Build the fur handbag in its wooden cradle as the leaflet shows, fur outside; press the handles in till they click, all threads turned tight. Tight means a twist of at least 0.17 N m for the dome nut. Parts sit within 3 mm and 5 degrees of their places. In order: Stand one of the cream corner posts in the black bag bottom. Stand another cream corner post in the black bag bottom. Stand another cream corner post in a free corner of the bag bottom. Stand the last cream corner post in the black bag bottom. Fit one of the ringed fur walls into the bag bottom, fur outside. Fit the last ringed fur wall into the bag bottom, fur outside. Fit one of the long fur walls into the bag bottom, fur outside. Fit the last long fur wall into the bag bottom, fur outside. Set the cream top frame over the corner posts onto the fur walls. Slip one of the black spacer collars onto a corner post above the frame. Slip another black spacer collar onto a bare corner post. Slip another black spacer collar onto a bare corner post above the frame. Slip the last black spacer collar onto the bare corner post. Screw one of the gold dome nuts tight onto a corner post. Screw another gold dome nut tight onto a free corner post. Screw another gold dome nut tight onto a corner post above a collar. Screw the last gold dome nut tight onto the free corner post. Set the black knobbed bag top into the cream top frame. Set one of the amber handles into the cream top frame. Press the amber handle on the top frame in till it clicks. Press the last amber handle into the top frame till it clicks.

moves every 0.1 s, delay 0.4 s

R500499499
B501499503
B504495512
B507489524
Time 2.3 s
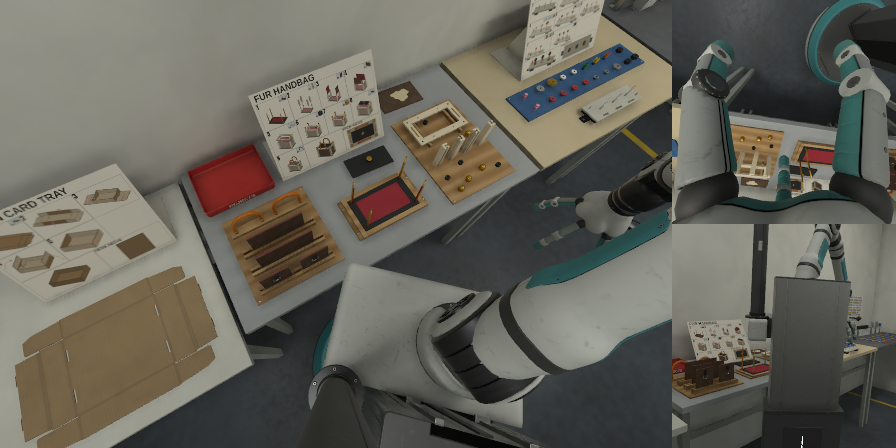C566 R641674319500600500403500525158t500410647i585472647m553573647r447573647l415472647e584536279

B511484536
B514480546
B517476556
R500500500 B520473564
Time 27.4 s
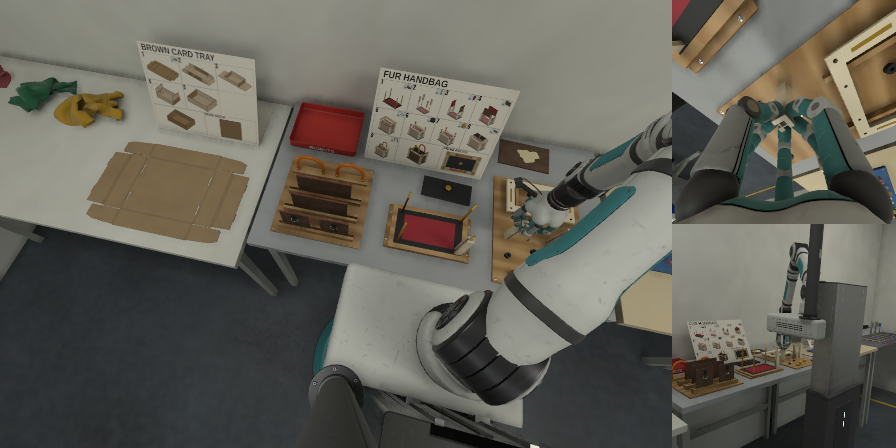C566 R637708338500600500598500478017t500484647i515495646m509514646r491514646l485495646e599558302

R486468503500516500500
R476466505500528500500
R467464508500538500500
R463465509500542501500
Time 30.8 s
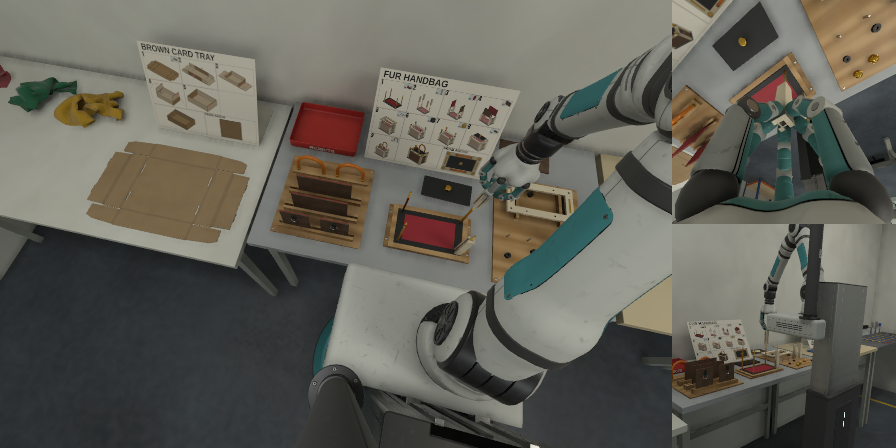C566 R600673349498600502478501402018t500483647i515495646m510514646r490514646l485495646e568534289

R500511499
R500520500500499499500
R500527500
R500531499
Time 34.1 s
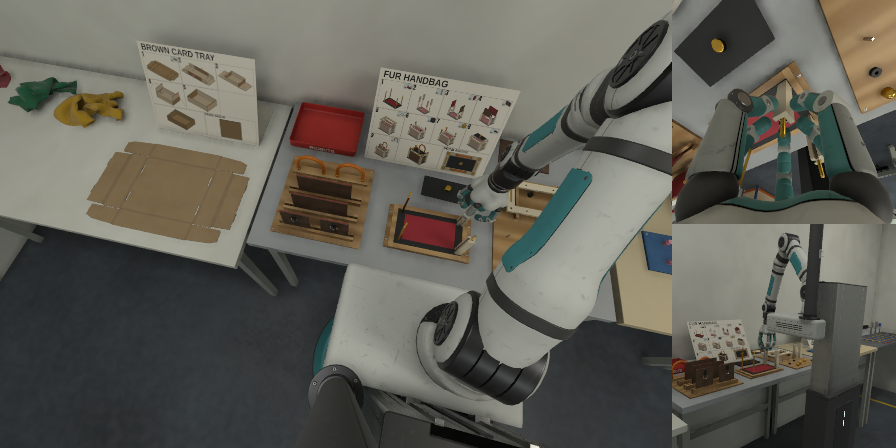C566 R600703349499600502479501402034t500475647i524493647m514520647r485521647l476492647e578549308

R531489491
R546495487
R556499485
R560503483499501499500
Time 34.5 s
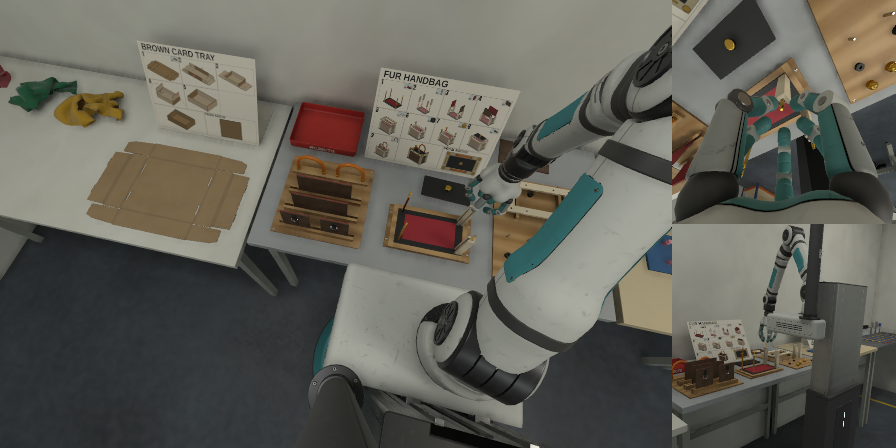C566 R601690349499600502479502402034t500475647i524493647m514520647r485521647l477492647e575542300

R561505483
R560507483
R560509483
R559512484
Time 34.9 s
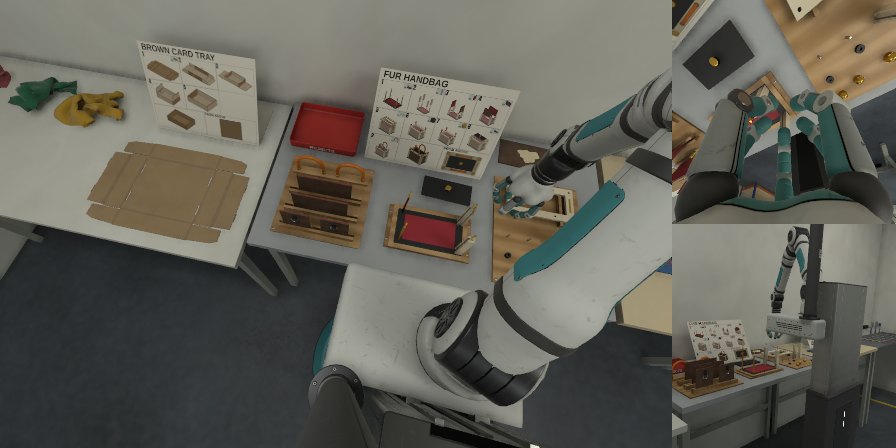C566 R620687344499600502479502402034t500475647i524493647m514520647r485521647l477492647e583543296

R556514485
R547515487499501499500
R535516489
R520515494
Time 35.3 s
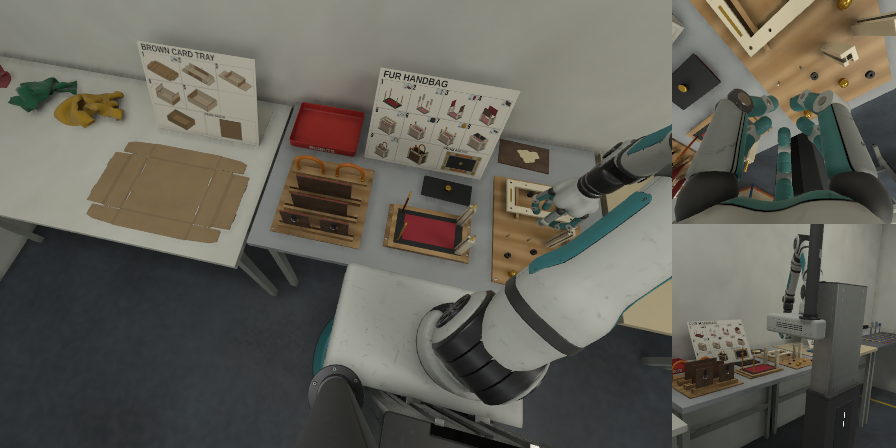C566 R646690337499600501478501402034t500475647i524493647m514520647r485521647l477492647e596550294

R507512497
R500506499
hold
hold
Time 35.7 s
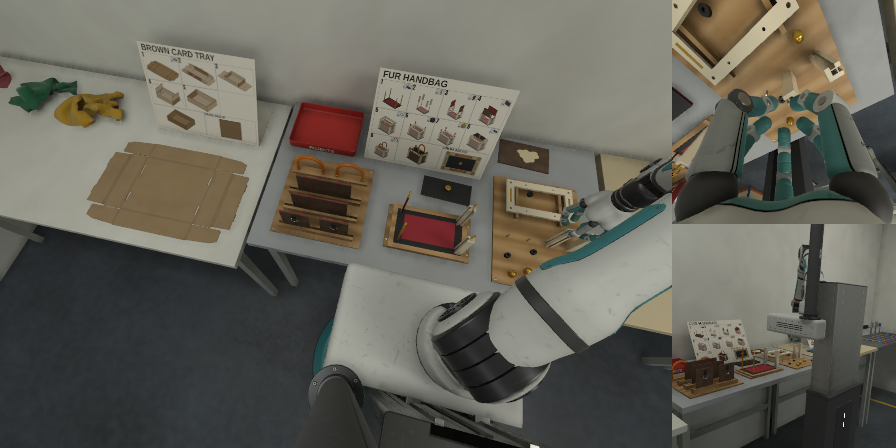C566 R667698331499600500477500403034t500475647i524493647m514520647r485521647l477492647e608561293

R499499499
hold
hold
R498499500
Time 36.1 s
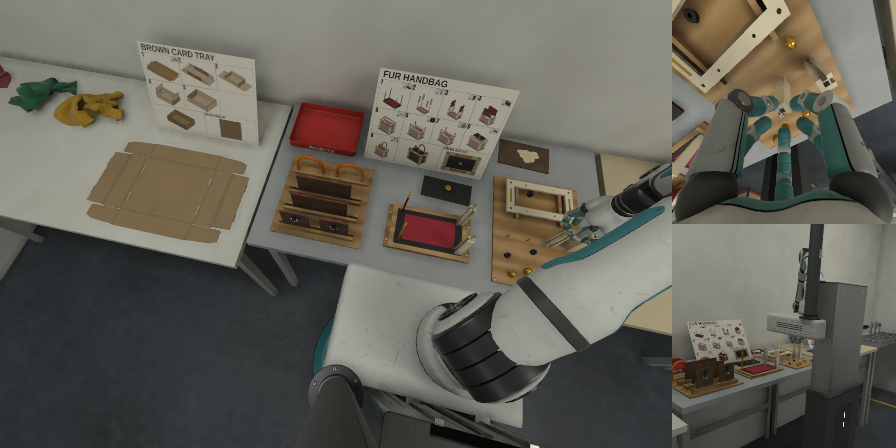C566 R669701330500600500477500403034t500475647i524493647m514520647r485521647l477492647e611563293

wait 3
R498502499
R498506499
R498511499
R499514500
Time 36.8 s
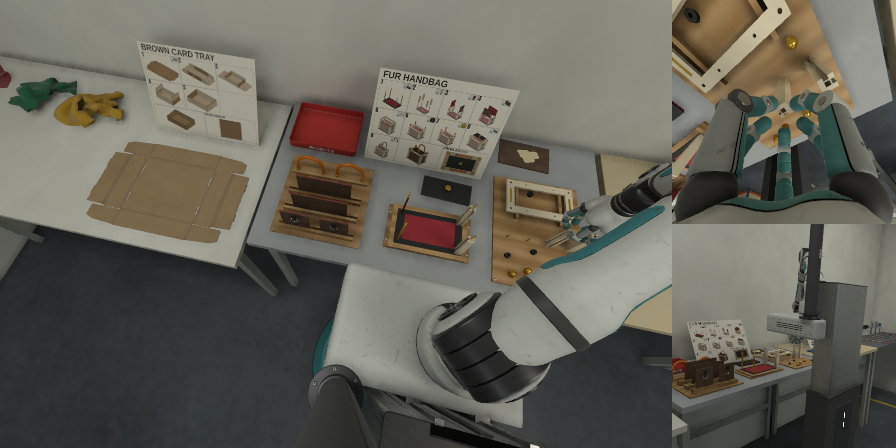C566 R669701331500600500477500403034t500475647i524493647m514520647r485521647l477492647e610563293

R499512500
R499508499
hold
hold
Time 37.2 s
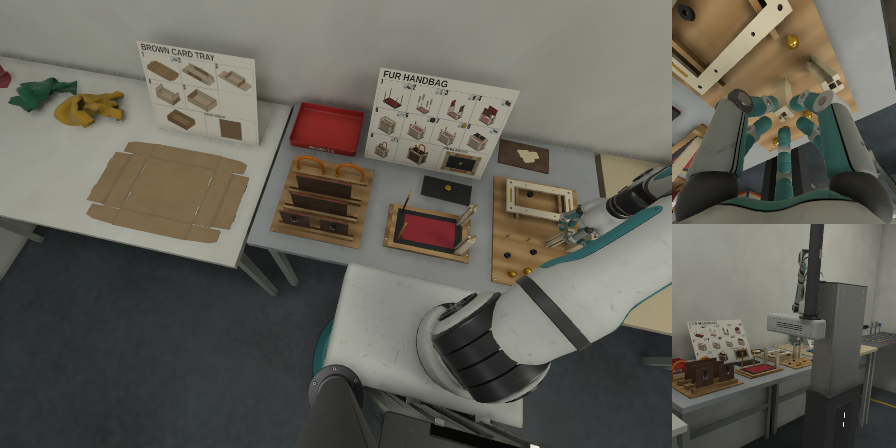C566 R668705331500600500477500403034t500475647i524493647m514520647r485521647l477492647e611565294

R499499499t500502500i498500500m499498500r501498500l502501500
Rt500505500i495501500m497496500r503496500l505502500
Rt500505500l505502500
Rt500505500i495502500m497496500r503496500l506502500
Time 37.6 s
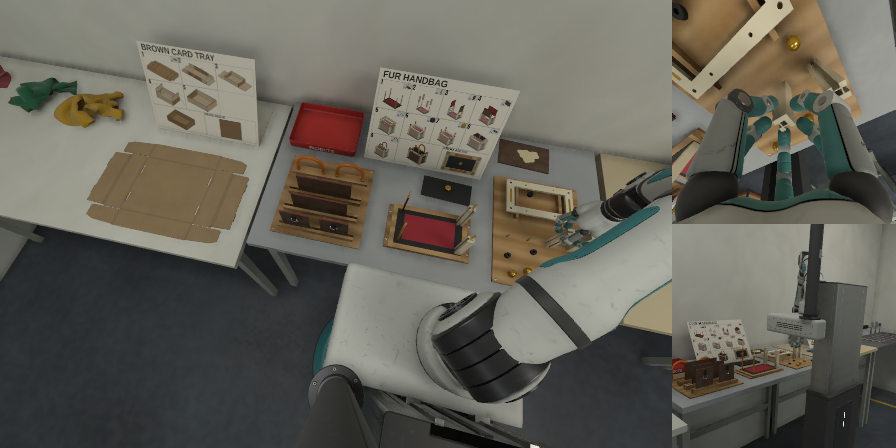C566 R668708331500600500477500403034t500475647i524493647m514520647r485521647l477492647e613568295

Rt500505500i495502500m497495500r503496500l506502500
Rt500505500i495502500r503496500l506502500
Rt500501500i494502500m500499500r503495500l506502500
Rt500504498i495501497m497496497r502496498l505501497
Rt500508495i490503493m494491494r506492494l510503493
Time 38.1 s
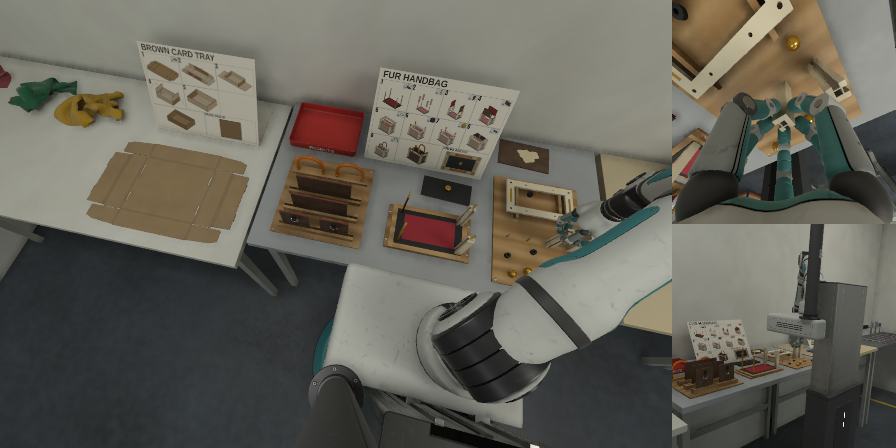C566 R668708331500600500477500403024t500480647i519494647m512517647r488517647l481494647e613568295

Rt500512493i484505489m491486490r509487490l515504489
Rm491487491l516504490
Rm492487492r507488492l515503491
Rm493488493l514503492
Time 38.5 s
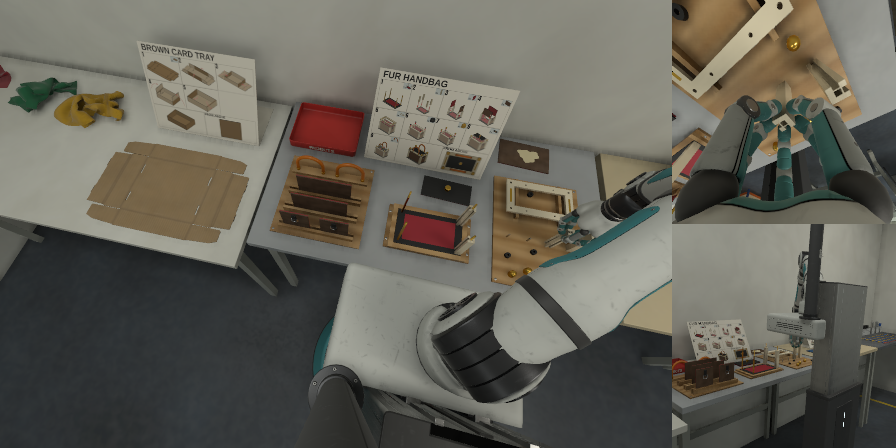C566 R668708331500600500477500403020t500482648i517495648m511515647r490515648l485495648e613568295

Rm494488493
hold
R499498499
R499492499
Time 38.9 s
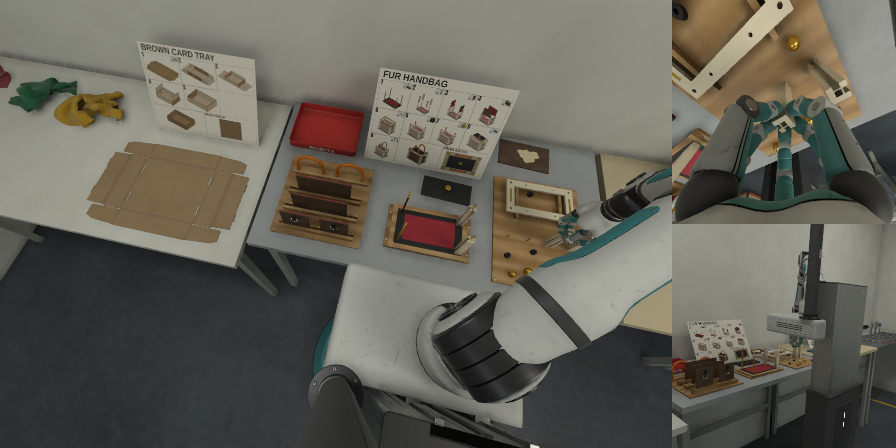C566 R668708331500600500477500403017t500483646i516495646m509514646r491514646l486496646e613568295

R499485499l515502492
R499475500
R496466500
R487460502500496500500m495487494r506488493l515502492
R476459505500491500500
R463462509500486500500
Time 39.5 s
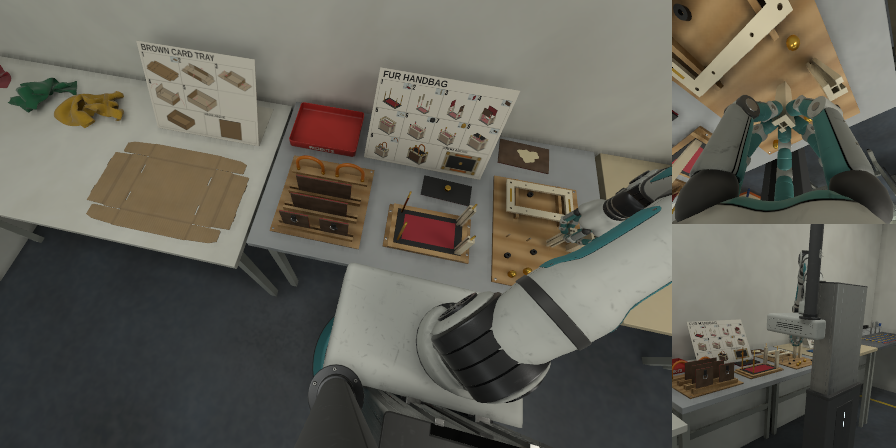C566 R668705331500600500477500403017t500483646i516495646m509514646r491514646l486496646e612566294

R452466512500481501500
R445471513500479501500
R443475513500478501500
R442479513499477501500
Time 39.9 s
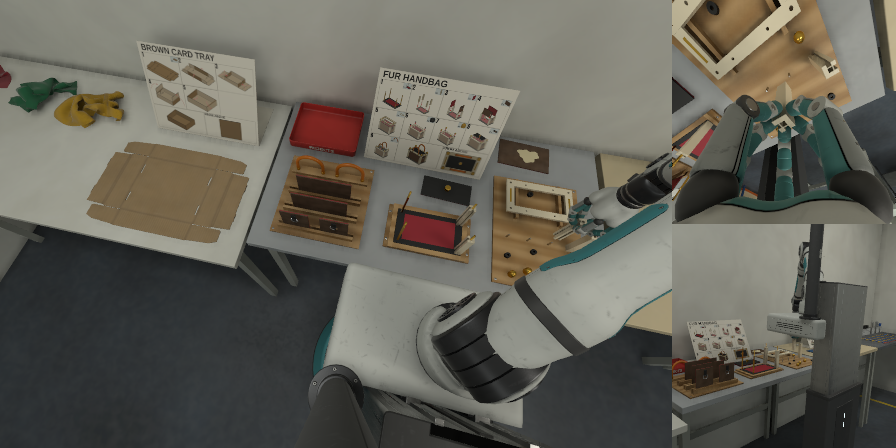C566 R663690332500600500484500401017t500483647i516495646m509514646r491513646l486496646e603554291

R441482513499477501500
R440484514500477501500
R440485514500476501500
R440487514500476501500
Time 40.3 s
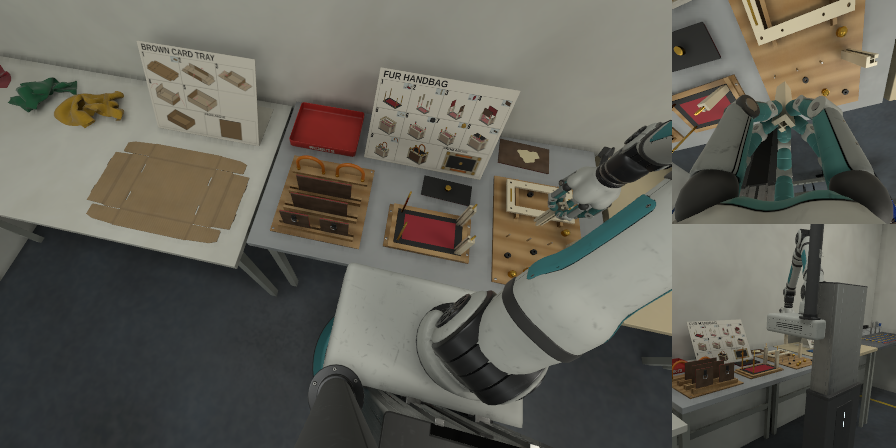C566 R641677338500600500514500401017t500483647i516495646m509513646r491513646l486496646e588542289

R440489514500476501500t500512494i484504491m496487493r505489493l515501492
R440490515500476501500
R440491515500476501500
R440493514500477501500
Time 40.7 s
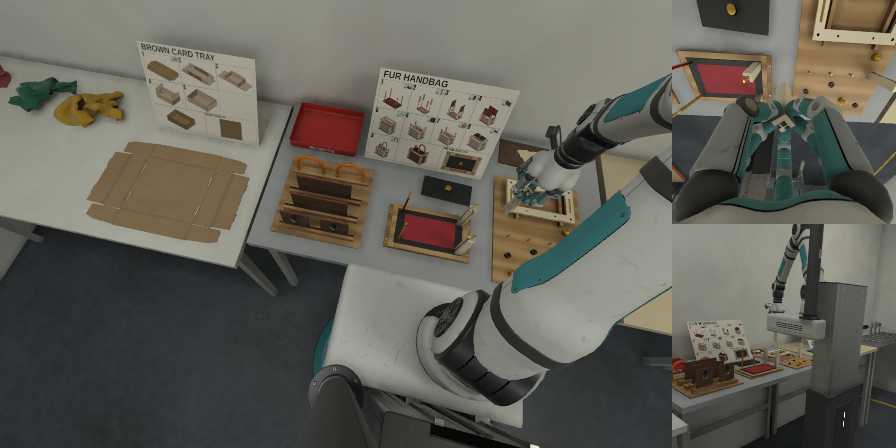C566 R615669345500600500548500412017t500483647i516495646m509513646r491513646l486496646e573535287

R440495514500477502500
R441498514500476502500
R445500514501477501500
R455505511501482501500
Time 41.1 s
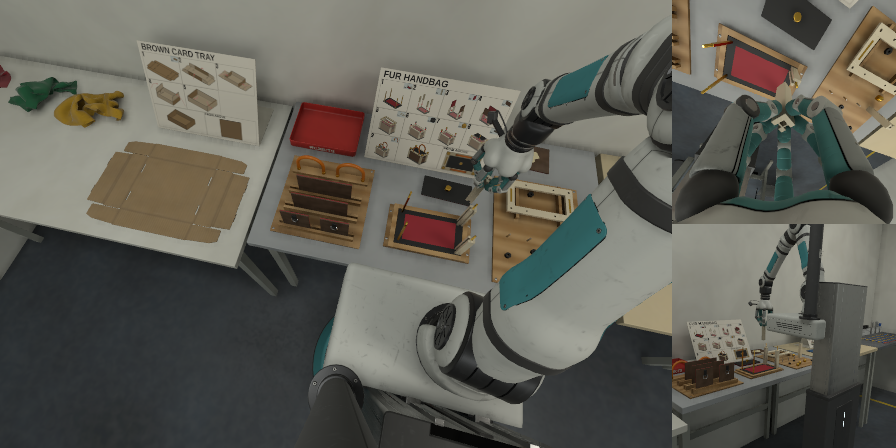C566 R589665352500600499576499435017t500482647i516494646m509513646r491513646l486495646e562531285

R467508507500487502500t500513493m496488493r504489494
R482511504500493502500
R494511502500497501500
R499507499
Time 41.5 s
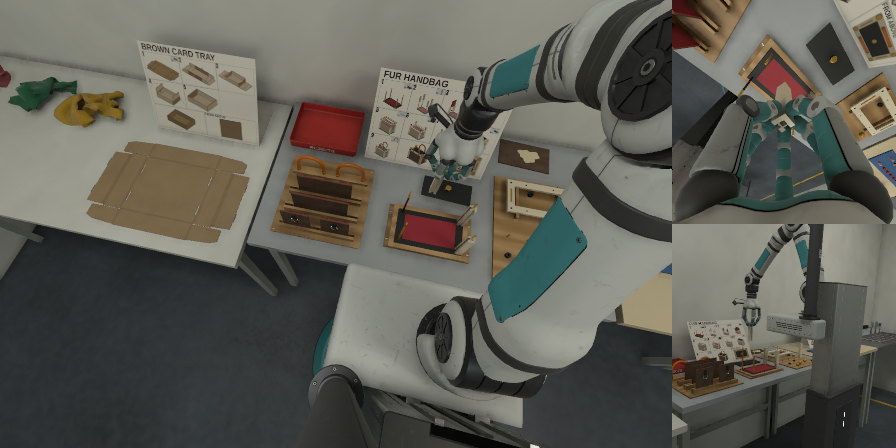C566 R564664359500600499594499465017t500482647i516494646m509513646r491513645l486495646e554531286

hold
hold
R501499499
Rm497488494r504490495l515501492
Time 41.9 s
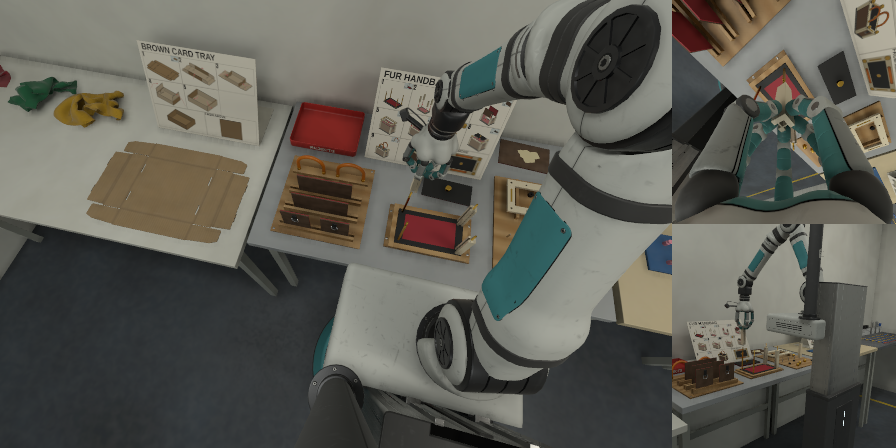C566 R555669361499600499597500477017t500482647i516494646m509513646r491513646l486495646e552533291

hold
R502499499
R503499498
hold
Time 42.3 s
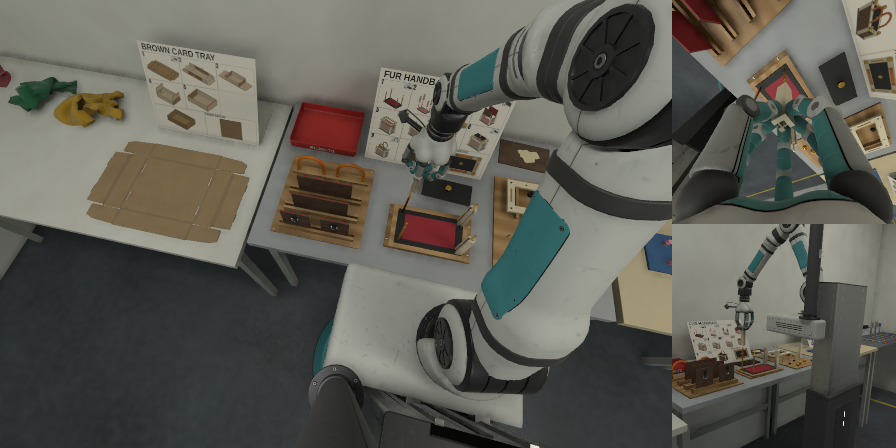C566 R554669361499600499597501477017t500482647i516494646m509513646r491513646l486495646e551533291

hold
hold
R501502499501500501500
R501505498
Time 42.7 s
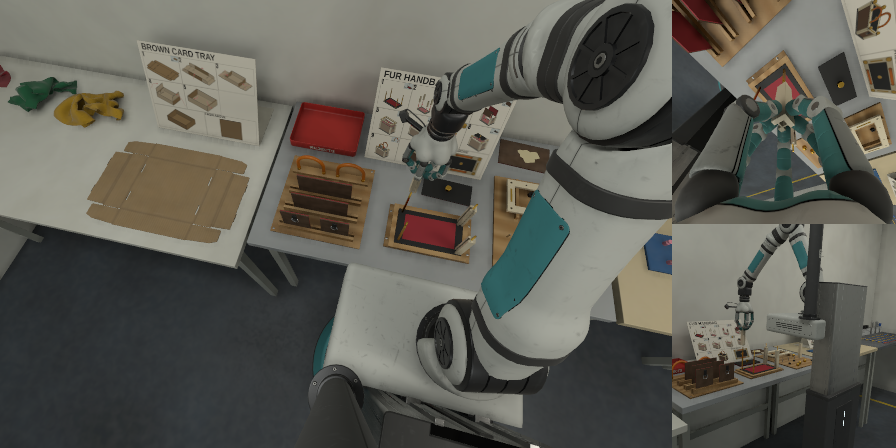C566 R555669361499600499597501477017t500482647i516494646m509513646r490513646l486495646e552533291

R501506498501500501500
R501505498
R501505498t500514492i483505490m498488494r503490495
R501504499
R501502499
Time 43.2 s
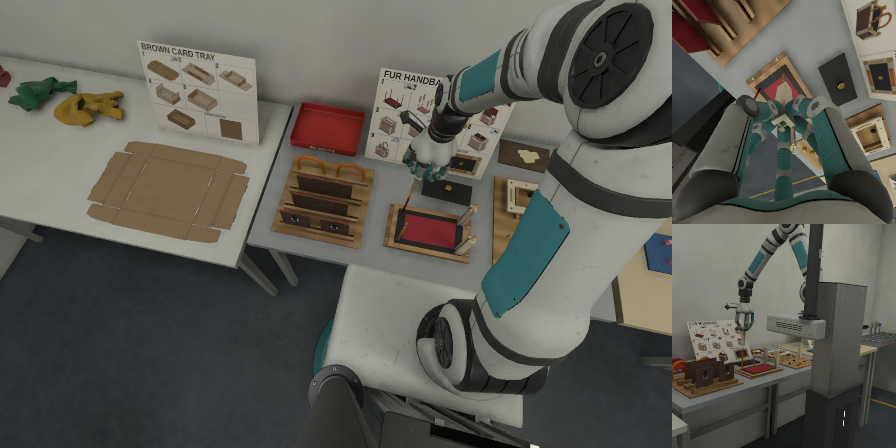C566 R555671361498600500597502478017t500482647i516494646m509513646r490513646l486495646e552533292

hold
hold
hold
hold
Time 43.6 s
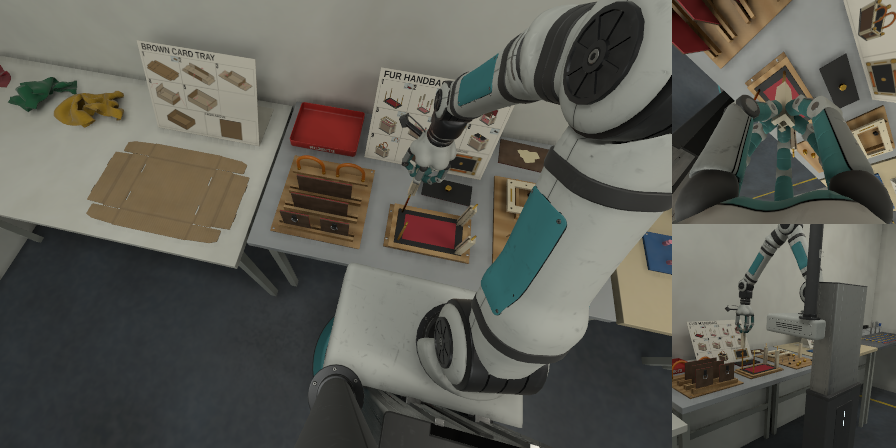C566 R555673361498600500597502478017t500483647i516494646m509513646r490513646l486495646e552534294

R500504498
R500511498501500499500
R501520498
R501526498
R501531498
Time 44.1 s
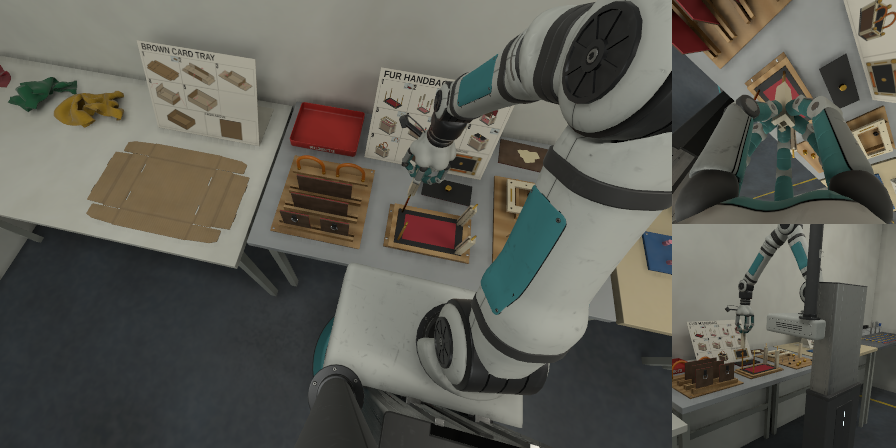C566 R555674361498600500597502478017t500483647i516494646m509513646r490513646l486495646e552534294

R501533499
R501533499
R501532499
R501529498
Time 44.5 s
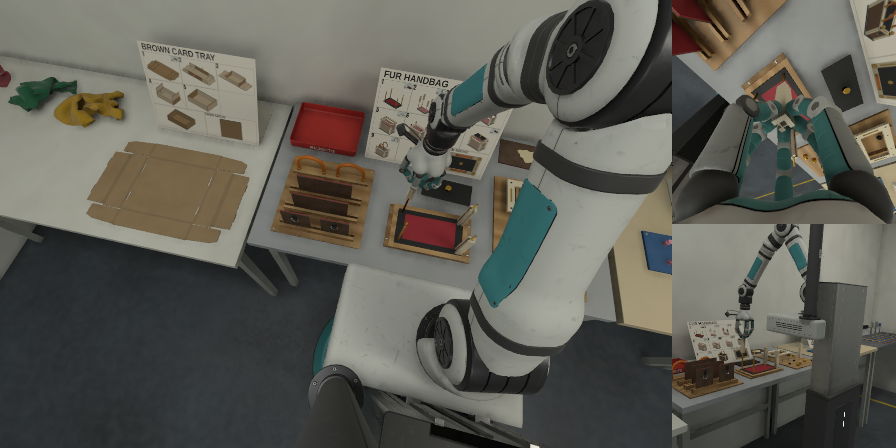C566 R555682361499600500597501478017t500483647i516494646m509513646r490513646l486495646e552537300

R500524498
R500517499
R501511499i483504490r503491495l516500491
Rm499488494
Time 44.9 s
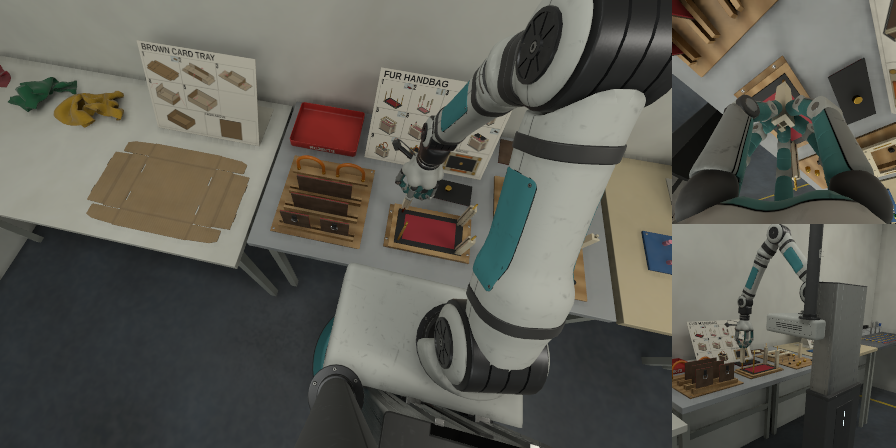C566 R555697361499600500597501478017t500483647i516494646m509513646r490513646l486495646e553545311

R501501499t500510495i487503493m498492497r502493497l512500494
Rt500504498i495501498m500497499r501497499l504500498
Rt500499500i501500500m500501500r499500500l499500500
hold
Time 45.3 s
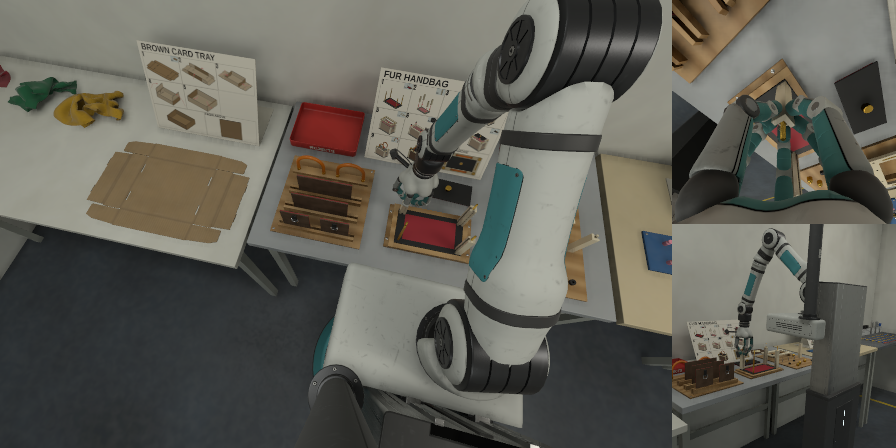C566 R555706361499600501597501478017t500483647i516494646m509513646r490513646l486495646e553551316

Rt500499500m501500500r499501500
Ri501500500m501500500l500499500
Rt500497500i503499500m503502500r498502500l498499500
Rt500493499i507498499m505506499r496506499l492497499
Ri505498500m505506500r496505500l491497499
Rt500497500m503504500l494498500
Rm501501501
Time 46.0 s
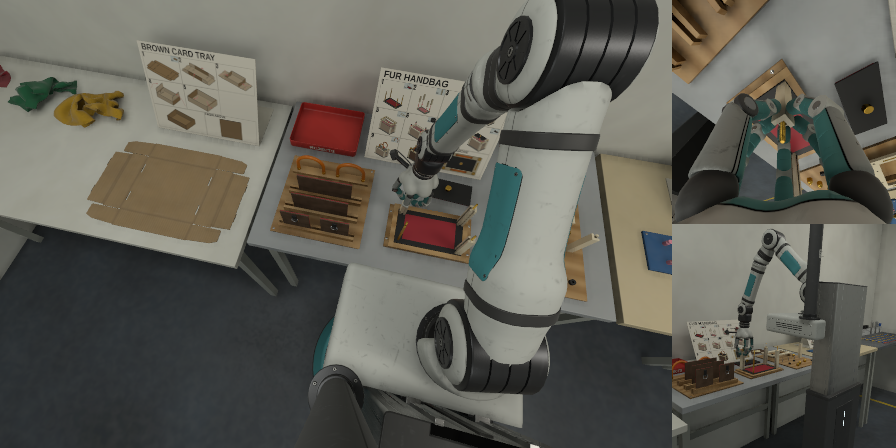C566 R555706361499600501597501478021t500480647i518494647m510515646r489515647l483495647e553551317

hold
Rl501500500
hold
hold
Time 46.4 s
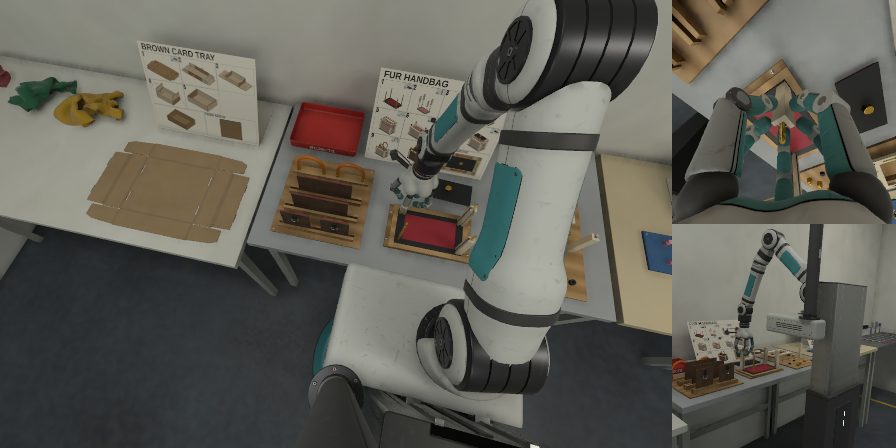C566 R555706361499600501597501478034t500474646i523492646m514520646r486520646l476492646e553551317

R501493499
R501485499
R500475498
R501468498
R502468498
R505471498500499500500
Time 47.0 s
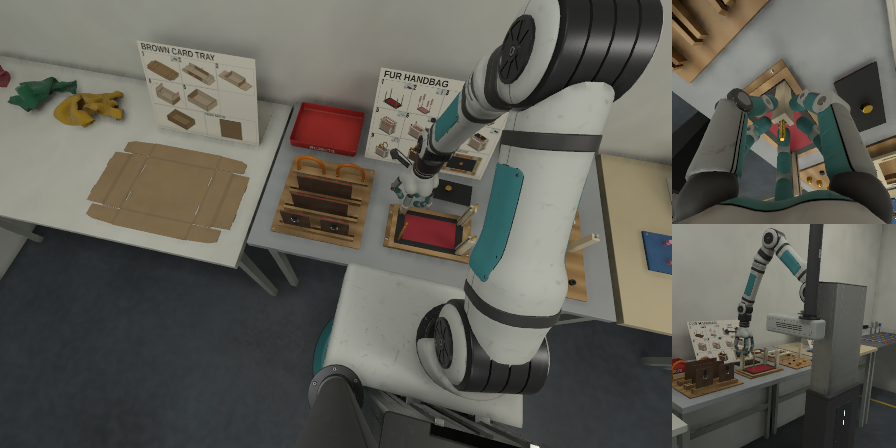C567 R555704361499600501597501478034t500475647i523492647m514520647r485520646l476492646e553550316

R515479496500495500500
R528486493500491500500
R542491489500486500500
R552493487500482499500
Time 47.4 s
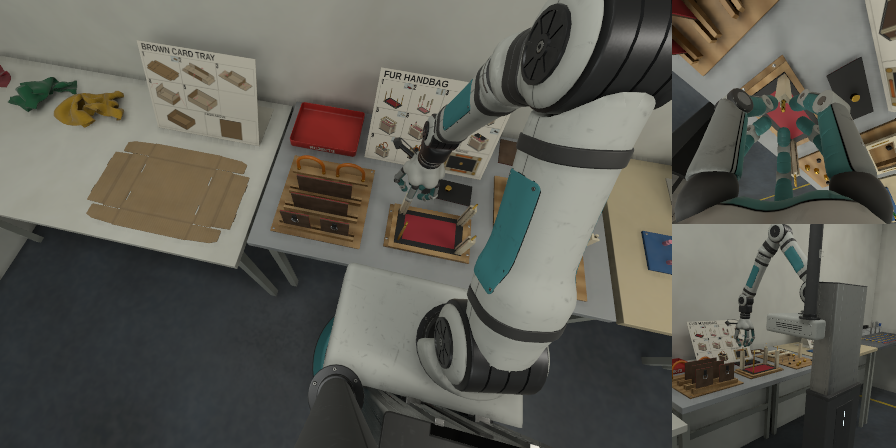C566 R555692361499600501597501478034t500475647i523492647m514520647r485520646l476492646e553543308

R558495485500480499500
R559497485500480499500
R560499485500480499500
R560501485500479499500
